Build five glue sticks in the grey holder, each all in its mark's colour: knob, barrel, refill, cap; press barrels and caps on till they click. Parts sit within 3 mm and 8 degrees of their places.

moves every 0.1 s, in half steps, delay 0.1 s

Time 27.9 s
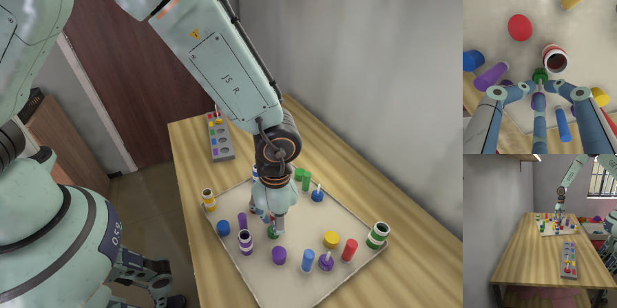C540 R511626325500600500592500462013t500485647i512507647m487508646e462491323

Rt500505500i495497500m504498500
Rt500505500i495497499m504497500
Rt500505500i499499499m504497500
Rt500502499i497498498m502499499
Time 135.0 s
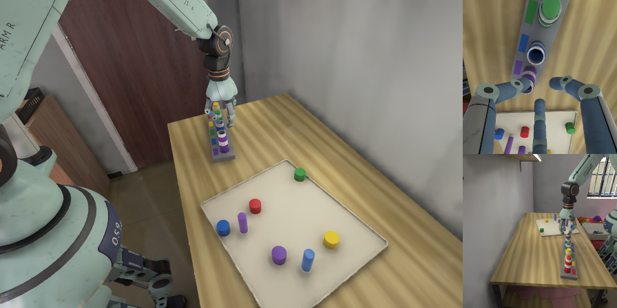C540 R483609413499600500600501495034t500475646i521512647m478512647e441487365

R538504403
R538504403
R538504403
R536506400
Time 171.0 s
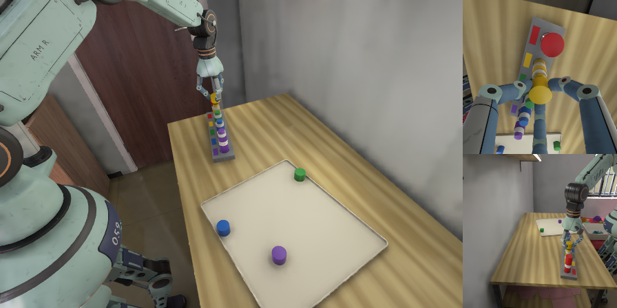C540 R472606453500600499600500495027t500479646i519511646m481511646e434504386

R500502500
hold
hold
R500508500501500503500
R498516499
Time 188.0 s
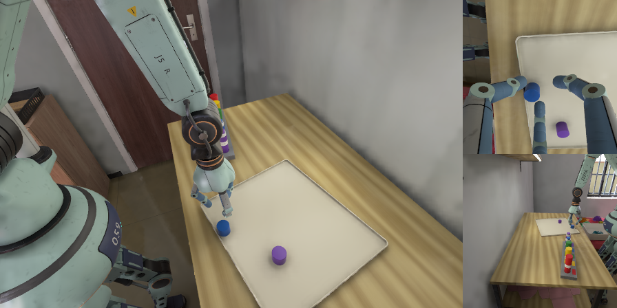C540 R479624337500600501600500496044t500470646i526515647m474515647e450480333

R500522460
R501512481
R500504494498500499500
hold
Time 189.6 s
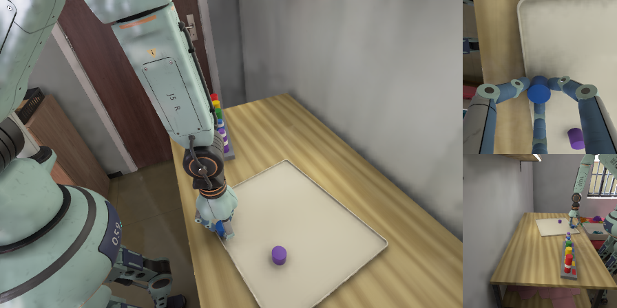C540 R479635330500600500600500496029t500475647i519510646m482510646e459488328

R501480503m514492493
R500460513t500514494
R498446542t500509497i488495495m509494496
R497444571
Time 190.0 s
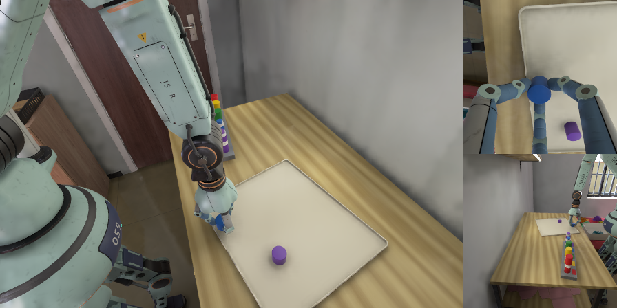C540 R479629332500600500600500496027t500477646i519510646m482510646e455484328

R498452593t500509496i487494494m511493494
R498462604t500511495i486493493m513492493
R498468606t500512495i484492492m515491492
R496470603t500513495i483492492
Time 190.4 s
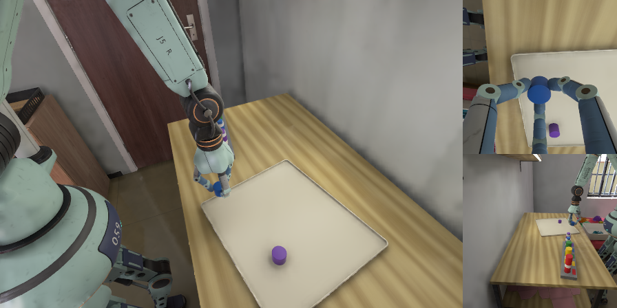C540 R478619352500600499600500496027t500477646i519510646m482510646e446478338

R498470606
R498470606
R498470606
R498470606
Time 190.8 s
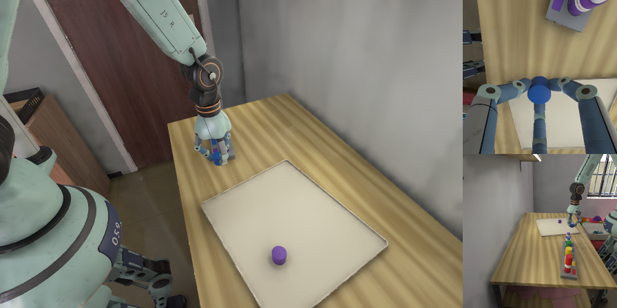C540 R478612375500600499600500496027t500478646i518510646m482510646e440477347

R498470606
R498470604
R498470606t500510496i486493493m513492494
R496474603t500509496i487494494m512493494
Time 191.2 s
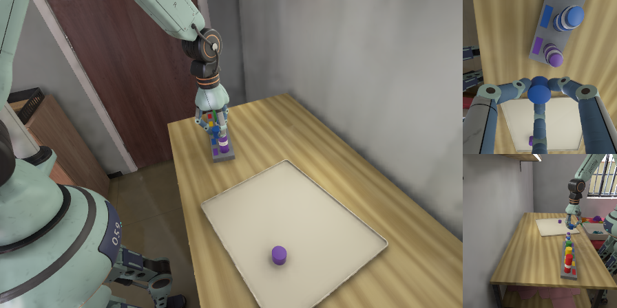C540 R477605399500600499600500495027t500478646i518510646m482510646e436478356

R497484601t500508497i488495495m511494495
R497498595
R500514564
R500524530
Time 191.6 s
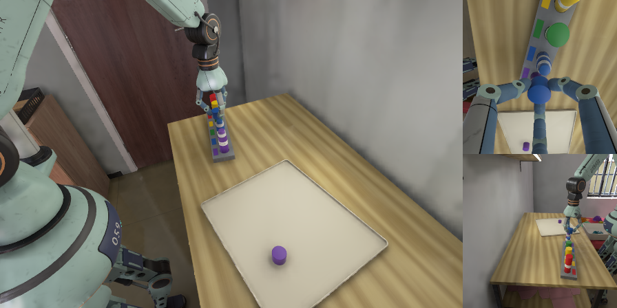C540 R476603420500600499600500496028t500477646i518511646m481510646e435484367

R500520511
R501510504
hold
R500502500
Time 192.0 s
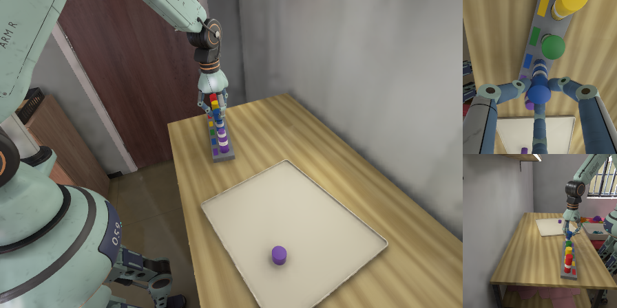C540 R476606423500600500600500495028t500477646i518511646m481510646e436488370

hold
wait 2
R503508499501500504500
R503518499500500506500
R503522499
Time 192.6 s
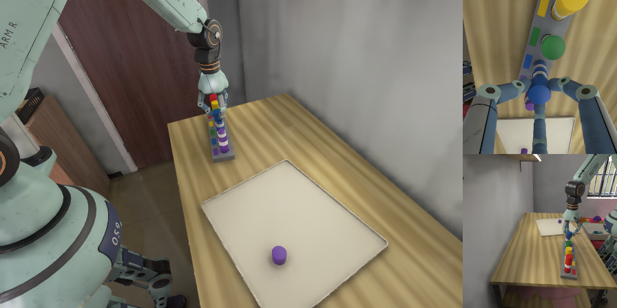C540 R477607422499600500600501496028t500477646i518511646m481510646e437488370

R500518500
R500516500
R500516500
hold
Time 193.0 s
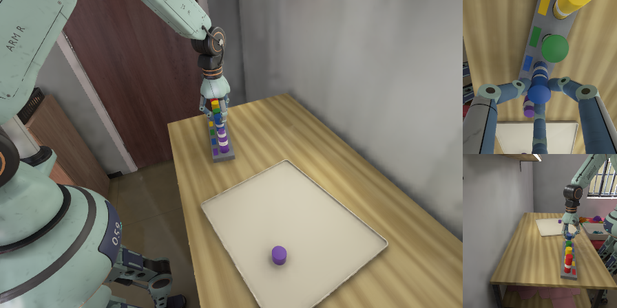C540 R477612422497600500600503496028t500477646i518511646m481510646e439491372

hold
hold
hold
R500510500t500511495i484492492m515492492
R500520500t500512495m516491492
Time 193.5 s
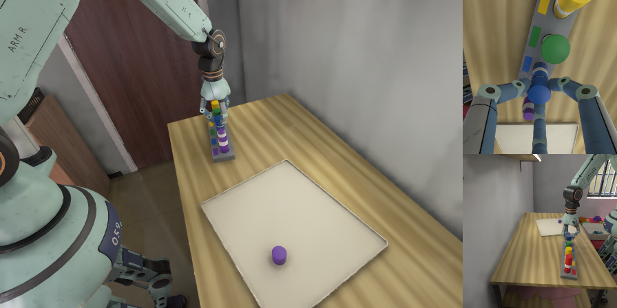C540 R477613422497600500600503496028t500477646i518511646m481510646e439492372

R500524500i483492491
R500528500t500513495i482491491m517491492
R500536500t500515493i481489490m519490490
R498540499t500517493i480488489m521489489
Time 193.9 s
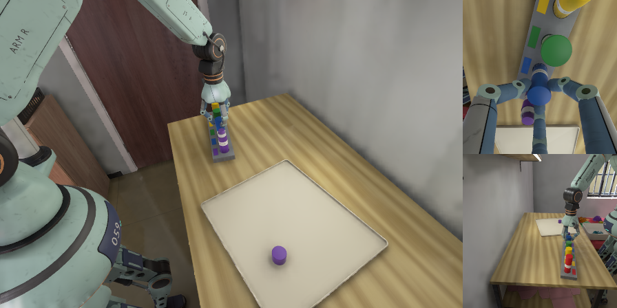C540 R477615422498600500600502496026t500478646i518510645m482510645e440493373

R499540497t500517492i479488488m522488488
Rm521488489
hold
hold
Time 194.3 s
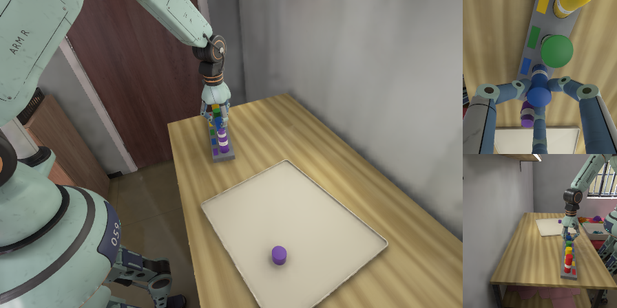C540 R477616422498600501600502496026t500478645i518510644m482510644e440494373

R500518500t500517494i479489491m520489491
R500502500t500515495i481490492m518490492
R500496500i482490492
R500492500t500512495i484492493m515491493
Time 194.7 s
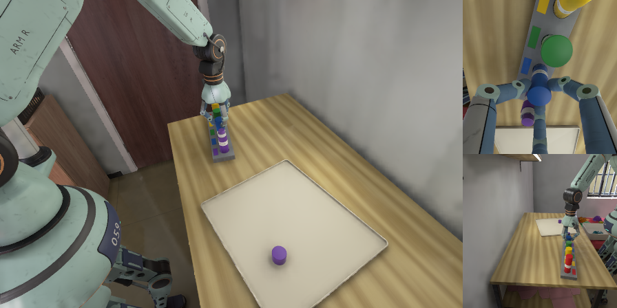C540 R477615422497600500600503496026t500478645i519510645m482510644e440493373

R500492500
R500496500t500508497i488494495m510493496
hold
Rm511493495
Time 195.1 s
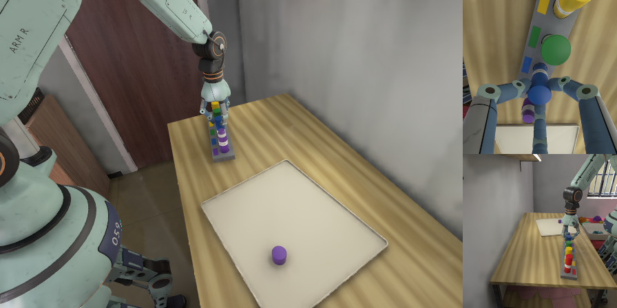C540 R477614422497600500600503496027t500478646i519510646m482511646e439492372

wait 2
R500498500
hold
R500498500
hold
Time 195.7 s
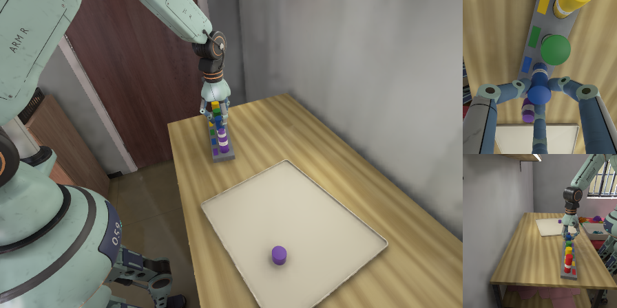C540 R477614422497600500600503496028t500477646i519510646m481511646e439492372

hold
hold
R498508499
R498516499t500506498i491495496m509495496
R500512500t500502499i497498499m503498499
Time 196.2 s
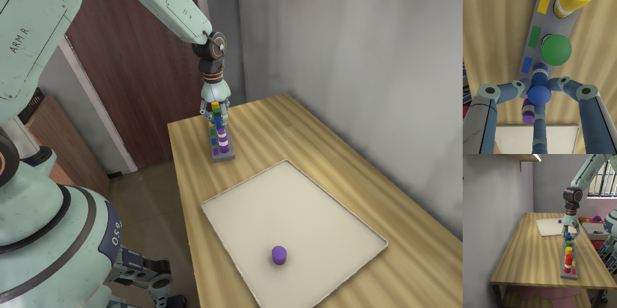C540 R477615422497600500600503496028t500477646i519510646m482510646e440493373

Rt500499500i501501500m499501500
Rt500497500i503502500m497502500
Rt500495500i504503500m495503500
Rt500493500i506504500m493504500
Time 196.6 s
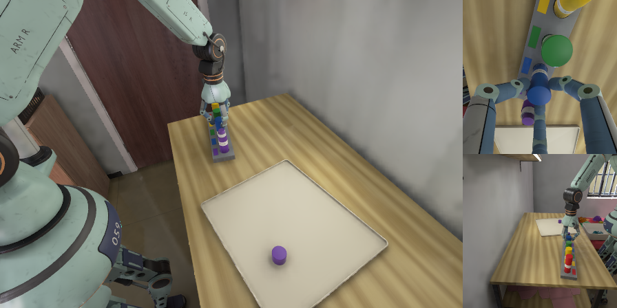C540 R477615422497600500600503496032t500475646i521511646m480512646e440493373

Rt500496500
Ri503502501m497502501
hold
hold
R501480498
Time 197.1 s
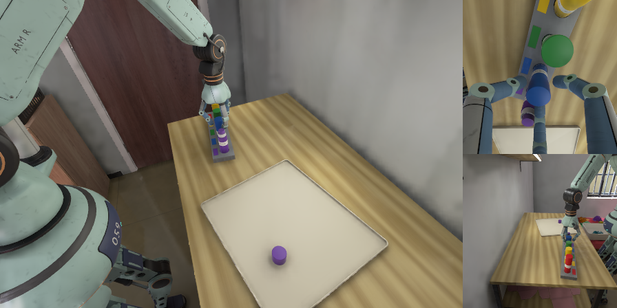C540 R477616422497600500600503496045t500470646i526515647m473515647e440493373

R503460491
R512456462
R522464429
R527484408
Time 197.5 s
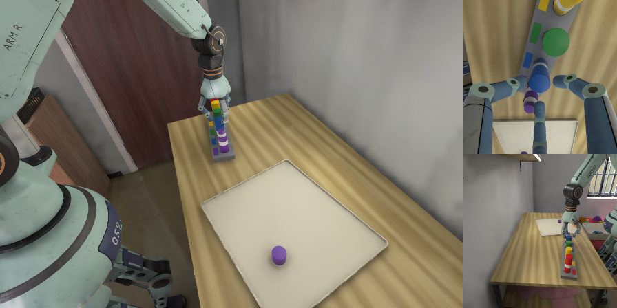C540 R478609419498600500600502496045t500470646i527515647m473515647e439489369

R529506402
R533518399498500499500
R532520401
R531520398
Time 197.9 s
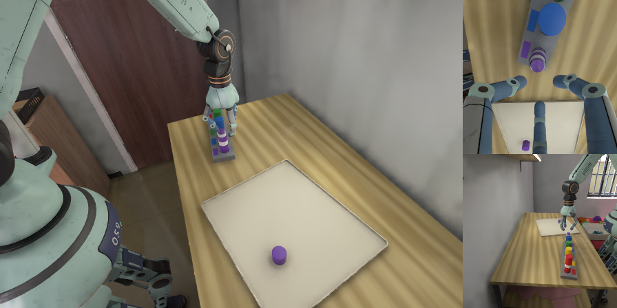C540 R484609398497600500600503496045t500470646i527515647m473515647e442483358

R530520400
R531520398499500497500
R531520398
R531520398
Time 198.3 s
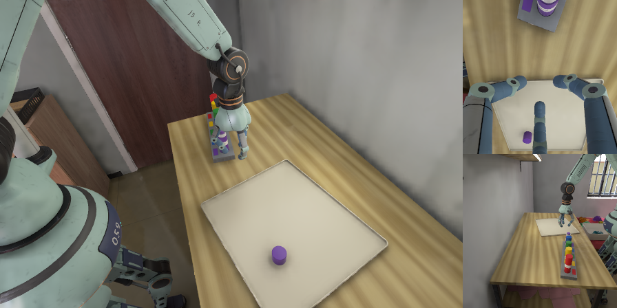C540 R491613376498600500600502496045t500470646i527515647m473515647e447482349

R531520398
R530520400
R531520398
R530520400499500497500
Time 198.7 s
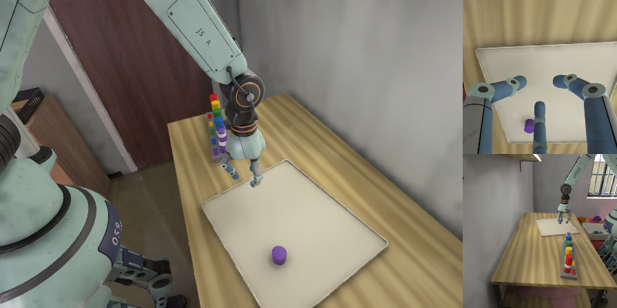C540 R498618353498600500600502496045t500470646i527515647m473515647e452484338

R531520398
R530520400
R530520400
R529522402
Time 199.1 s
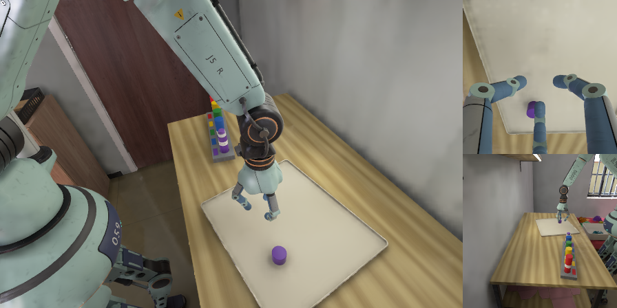C540 R504621334499600500600501496045t500470646i527515647m473515647e458487327

R529522408499500497500
R520520433
R511518457
R504510482
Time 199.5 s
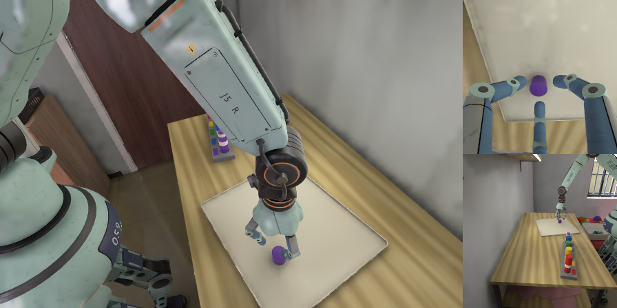C540 R511627312500600500600500496045t500470646i527515647m473515647e463492316

R502504494
hold
hold
R499514502
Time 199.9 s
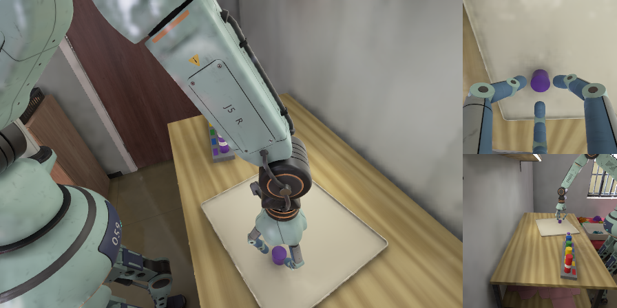C540 R512628310500600500600500496045t500470646i527515647m473515647e464493315

R499528502t500504501i495497500m505497500
R502532501
R500528500t500505500i495497500m505497500
R500516500t500506500i495497500m505497500
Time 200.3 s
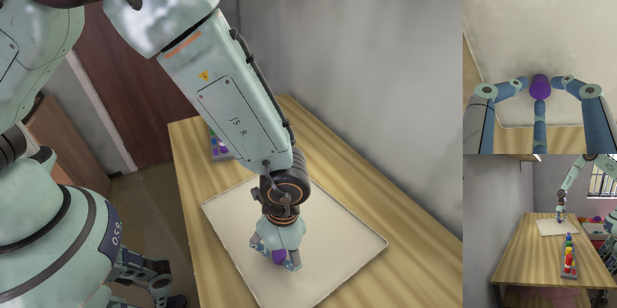C540 R512634310500600500600500496037t500473647i523513647m477513647e466497315

R500504500t500506500i495497500m505497500
Rt500506500i495497500m505497500
Rt500503498i495498498m504498498
Rt500508496i489494494m511494494
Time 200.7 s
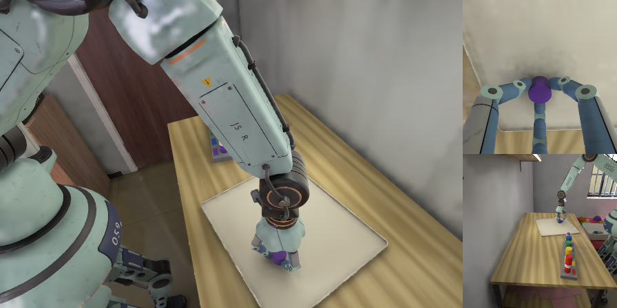C540 R512635310500600500600500496029t500478648i520511648m480511648e467498315

Rt500513494i483490491m517491491
R500498500t500513494i483490491m517490491
R498484506
R494468515
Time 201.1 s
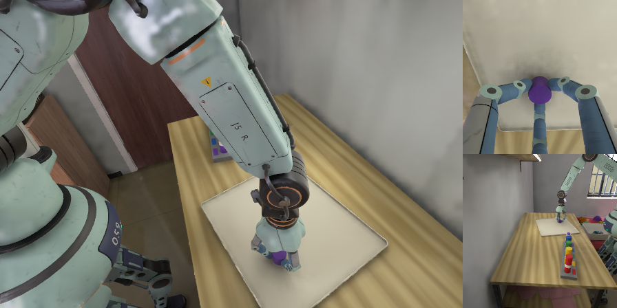C540 R512634310500600500600500496027t500479646i519511647m481511647e467498315

R485462546
R477462575
R471466590
R468472593
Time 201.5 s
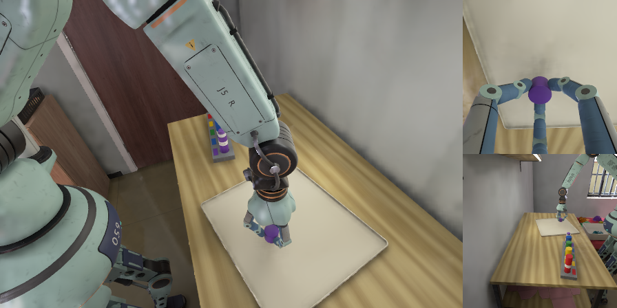C540 R508626322500600499600500496027t500479646i518511647m481511647e462491321

R467474596
R469474595
R470474593
R467474595
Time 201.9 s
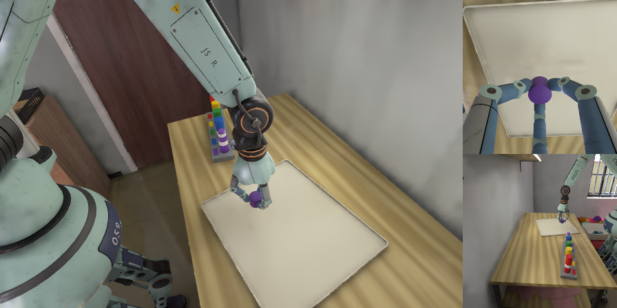C540 R501620343500600499600500496027t500479646i518511647m481511647e456485332

R467474595
R468474593
R467474595
R469474595
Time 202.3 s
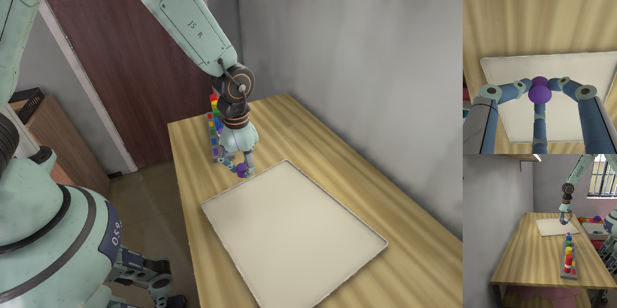C540 R493615364500600499600500496027t500479646i518511647m481511647e449481342

R469474595
R467474595
R467476595
R470476593
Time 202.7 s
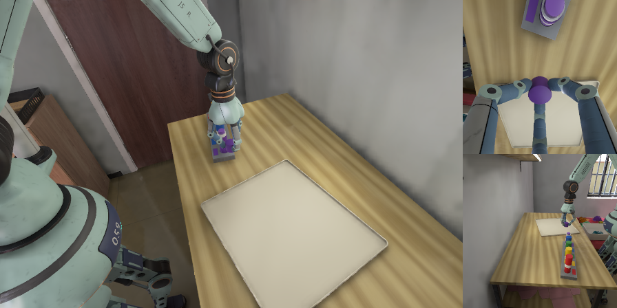C540 R486609384501600499600499496027t500479646i518511647m481511647e442480351

R468480593
R471486585m517491491
R480498561
R489508534502500501500
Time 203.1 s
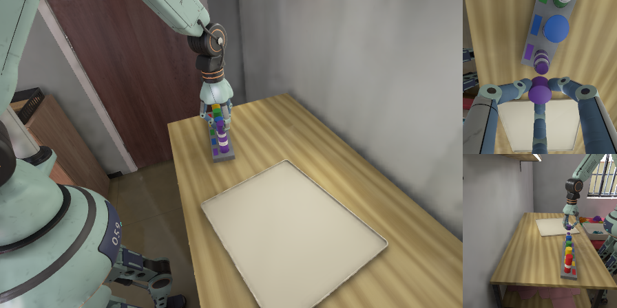C540 R480605404500600499600499496027t500479646i519511647m481511646e437481359

R494510515
R497506508
R499502504502500501500
hold
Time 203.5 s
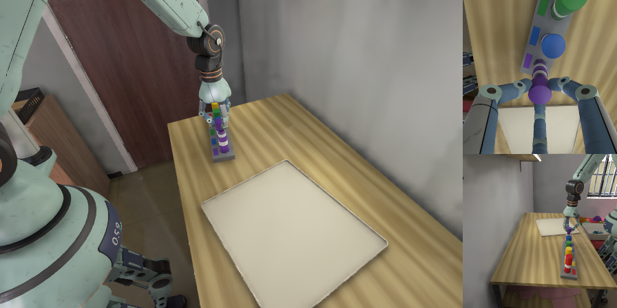C540 R479607407500600500600500495027t500479646i519511647m481511646e437483362

hold
hold
hold
R500508500501500498500
R501518498
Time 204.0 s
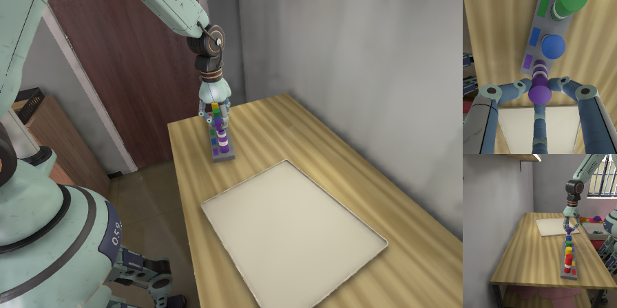C540 R479607407500600500600500495027t500479646i519511647m481511646e437483362

R501520498501500498500
R500518500
R500518500
R500516500
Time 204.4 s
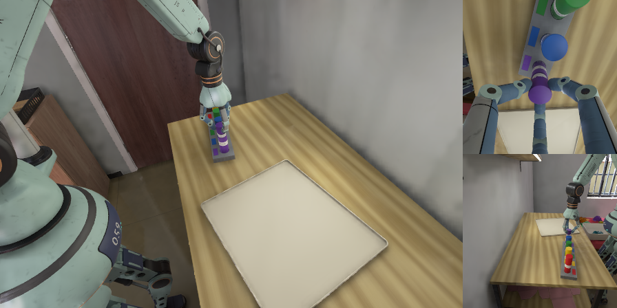C540 R479611407501600501600499495027t500479646i519511647m481511646e438484363

R500508500
hold
hold
R500510500t500516493i478487487m522488488
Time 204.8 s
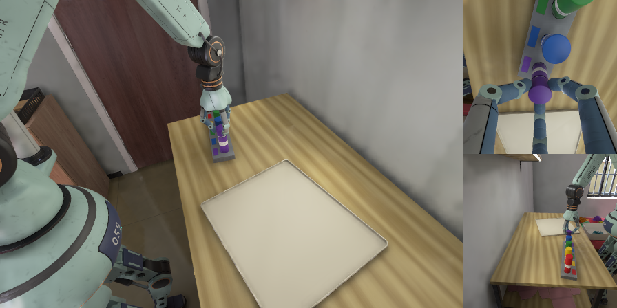C540 R479613407501600501600499495027t500479646i519511647m481511646e439485364

R500520500t500517492i477486486m523488487
R500524500
R498528499
R498536499
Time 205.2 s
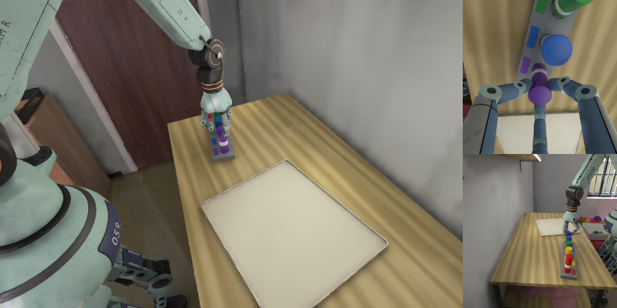C540 R479615407501600501600499495026t500479646i518510646m482511646e440486365

R500542500
R501540498
hold
hold
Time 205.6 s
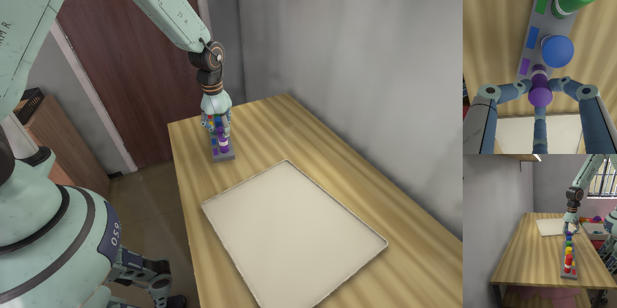C540 R479616407502600502600498495026t500480645i519510645m482511644e441487365

R500518500i478488489m520487490
R500500500t500515494i480489490m519488491
R500494500t500514494i481489490m518489491
R501490498t500512496i484491493m516491493
